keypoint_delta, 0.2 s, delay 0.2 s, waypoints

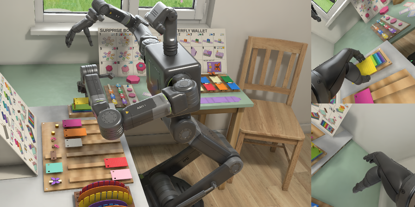R -309 806 1929, 0 100 0, -94 0 -33, 96, tips 15 -12 123, 21 106 124, 4 106 125, -13 107 122, -28 104 102. L -220 972 1664, 1 100 1, 25 1 -97, 52, tips 15 -13 124, 24 -80 125, 6 -80 125, -10 -43 56, -22 -42 51. Base. Camera 1060, 5 50 86, 99 -10 0

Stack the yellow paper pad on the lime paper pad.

R500500500 L482509533494501517501500489t502469493i499515498m499514497r500500500l501501501 B500501500
